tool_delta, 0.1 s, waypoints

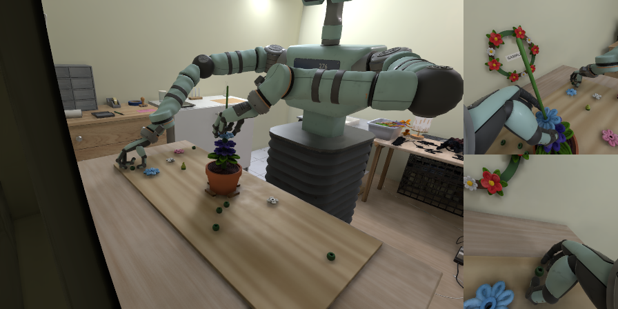R -314 377 755, 9 87 -49, -98 0 -18, 17, tips 14 19 90, 14 60 91, 6 37 62. L -8 204 654, -24 87 44, 87 -1 49, 28, tips 13 -10 104, 13 -64 105, 5 -37 56. Camera 1207, 2 37 93, 100 -5 0

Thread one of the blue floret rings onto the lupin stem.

R500500499500500500501t501499500i500500500m500500500 L500500499501500501485t501490499i500509499m500500500
